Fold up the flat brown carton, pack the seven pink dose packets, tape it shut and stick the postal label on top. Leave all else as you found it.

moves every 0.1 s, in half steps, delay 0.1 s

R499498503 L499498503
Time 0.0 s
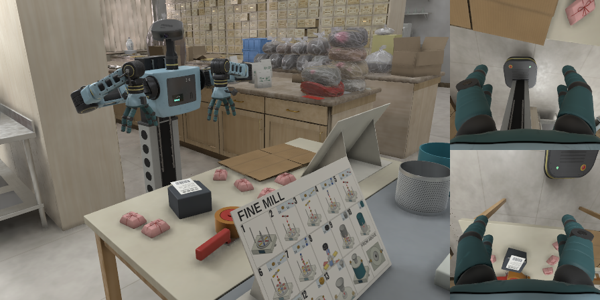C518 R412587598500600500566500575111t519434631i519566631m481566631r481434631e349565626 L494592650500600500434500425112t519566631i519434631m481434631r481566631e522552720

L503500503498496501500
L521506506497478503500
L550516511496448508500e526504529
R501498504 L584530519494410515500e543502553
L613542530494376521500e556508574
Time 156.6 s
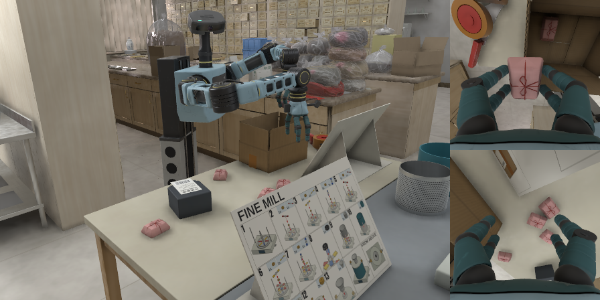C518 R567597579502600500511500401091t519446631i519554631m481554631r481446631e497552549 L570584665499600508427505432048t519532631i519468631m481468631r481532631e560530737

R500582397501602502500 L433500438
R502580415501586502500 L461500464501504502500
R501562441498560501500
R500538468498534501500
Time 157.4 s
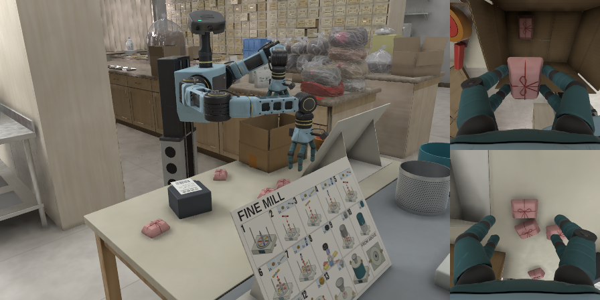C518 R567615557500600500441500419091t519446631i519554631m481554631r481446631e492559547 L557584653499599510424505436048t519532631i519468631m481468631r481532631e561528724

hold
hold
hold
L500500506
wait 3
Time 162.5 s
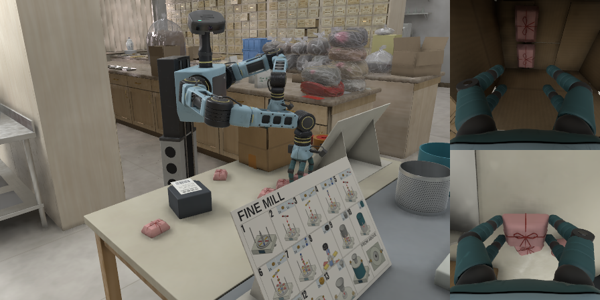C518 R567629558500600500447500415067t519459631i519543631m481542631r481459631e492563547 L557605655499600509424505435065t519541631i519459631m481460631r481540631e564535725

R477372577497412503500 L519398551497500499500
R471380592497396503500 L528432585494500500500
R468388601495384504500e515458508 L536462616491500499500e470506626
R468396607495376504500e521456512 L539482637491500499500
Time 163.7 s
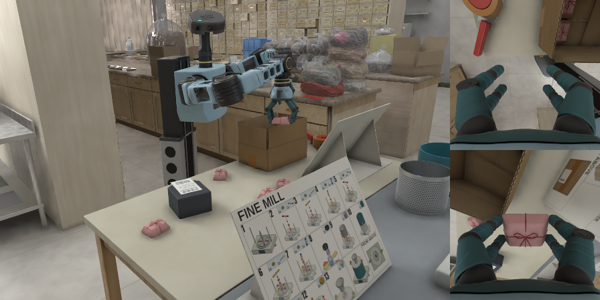C518 R555586603501600492595496470067t519459631i519543631m481542631r481459631e502546553 L570584693500600499424500435065t519541631i519459631m481460631r481540631e548539766

R465496604495378510500e552482548
R468496595495388510500e550488549
R473496583497402509500
R480498559498428507500
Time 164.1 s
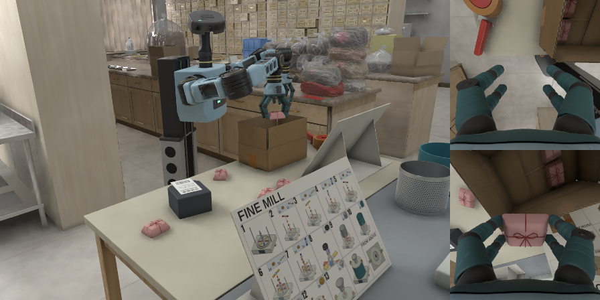C518 R550585620502599490593502537067t519459631i519543631m481542631r481459631e510542561 L570585694500600500424500435065t519541631i519459631m481460631r481540631e548539766

R486498534499458504500
hold
hold
hold
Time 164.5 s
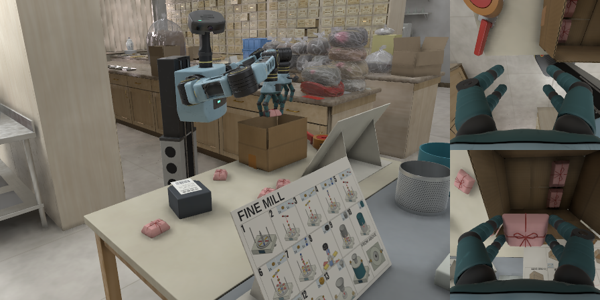C518 R547584627502599489576506564067t519459631i519543631m481542631r481459631e514542565 L570585694500600500424500435065t519541631i519459631m481460631r481540631e548539766

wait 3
R497500497 L497498499
L497498497
hold
hold
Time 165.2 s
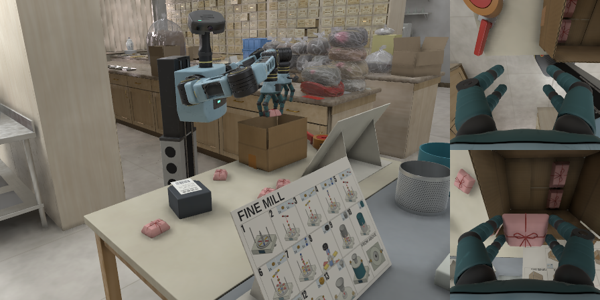C518 R547585627502599490576506565067t519459631i519543631m481542631r481459631e514542565 L570585694500600500424500435065t519541631i519459631m481460631r481540631e548539766

hold
hold
R498538494
R497578491
R496616489
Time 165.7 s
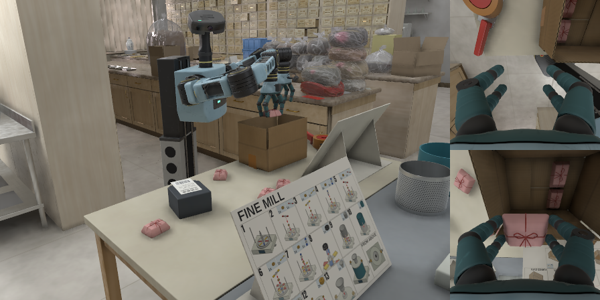C518 R547586627502599490576505564067t519459631i519543631m481542631r481459631e514542565 L570584693500600500424500435065t519541631i519459631m481460631r481540631e548539766

R496636487
R496644487
R496646487
R495642491
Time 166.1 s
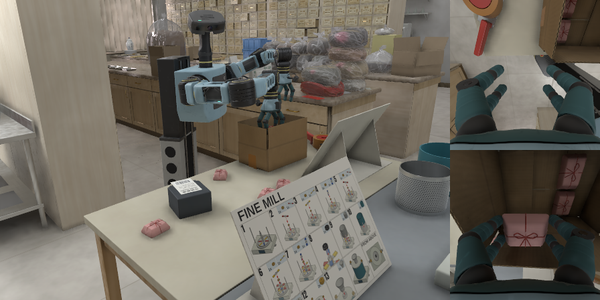C518 R547606625501599489576506564067t519459631i519543631m481542631r481459631e513552562 L570584693500600500424500435065t519541631i519459631m481460631r481540631e548539766

R496636493
R496620495
R497600497
R497572499
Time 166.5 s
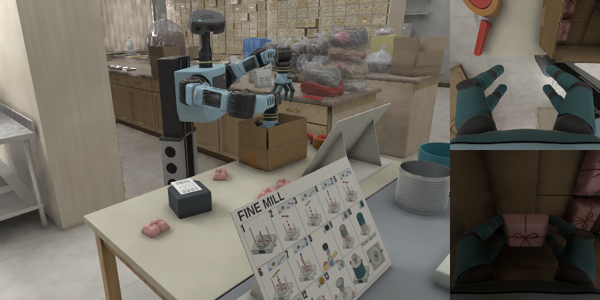C518 R547628624501599489576506564067t519459631i519543631m481542631r481459631e513562562 L570584693500600500424500435065t519541631i519459631m481460631r481540631e548539766

R498550501
R496528501
hold
R497504499
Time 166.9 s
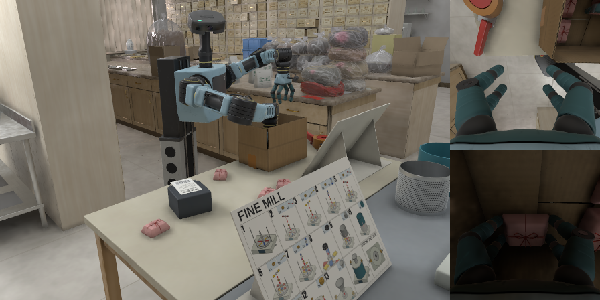C518 R547638624501599490576506565067t519459631i519543631m481542631r481459631e513567563 L570584693500600500424500435065t519541631i519459631m481460631r481540631e548539766

hold
hold
Rt500504500i500494500m500493500r500507500
Rt500501500i500500501m500499500r500499500
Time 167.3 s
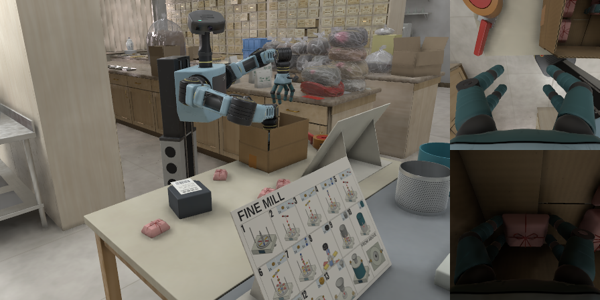C518 R547639624502599490576505565067t519459631i519543631m481542631r481459631e513567562 L570584693500600500424500435065t519541631i519459631m481460631r481540631e548539766

Rt500498500i500502500m500502500r500498500
Rt500496500i500504500m500504500r500496500
Rt500495500i500504500m500505500r500495500
Rm500504500
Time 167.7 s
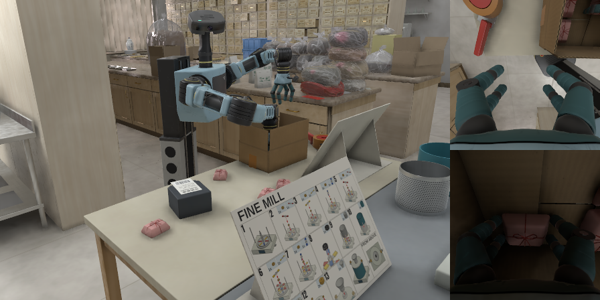C518 R547639624502599490576505565073t519456631i519546631m481545631r481456631e513567563 L570584693500600500424500435065t519541631i519459631m481460631r481540631e548539766

Rt500497500i500501500m500501500
Ri500499500
R498484501
R498458501e501476496
R498430501e499462492
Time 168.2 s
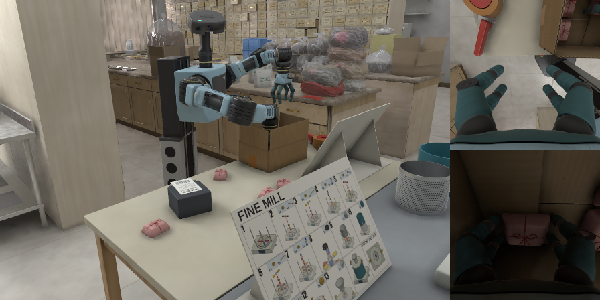C518 R547639624502599490576505565078t519453631i519548631m481547631r481453631e513567563 L570584693500600500424500435065t519541631i519459631m481460631r481540631e548539766

R498410501
R497394503
R497378505
R497364509
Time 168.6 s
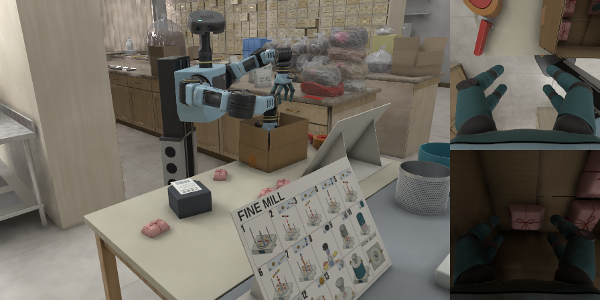C518 R547626624502599490576505565078t519453631i519548631m481547631r481453631e513561561 L570584693500600500424500435065t519541631i519459631m481460631r481540631e548539766

R496350512
R494348508500502500500
R496354499500506500500
R499378473502516499500
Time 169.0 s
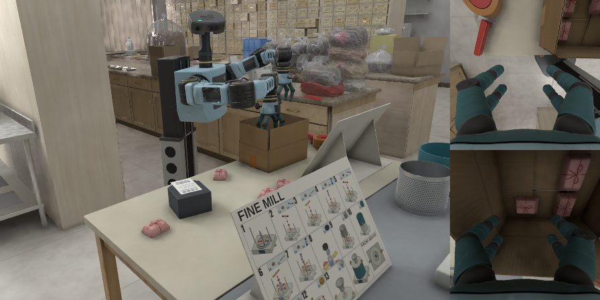C518 R547603625502599490576505564078t519453631i519548631m481547631r481453631e513551562 L570584693500600500424500435065t519541631i519459631m481460631r481540631e548539766

R502412436504530501500
R509450398506544498500e432488442
R511484368508556497500e414504431
R514512352508560497500
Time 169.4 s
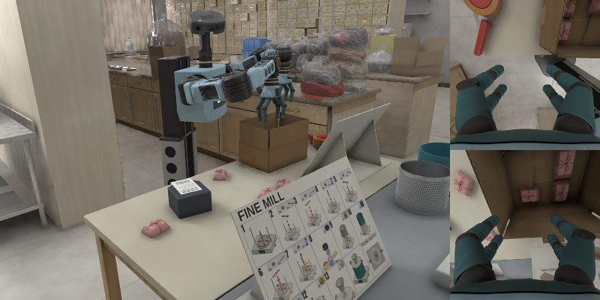C518 R547587618501600492584503554078t519453631i519548631m481547631r481453631e507545558 L570585694500600500424500435065t519541631i519459631m481460631r481540631e548539766

R513538348506562498500
R512562353506560498500
R511584362504556499500
R510598370504554499500
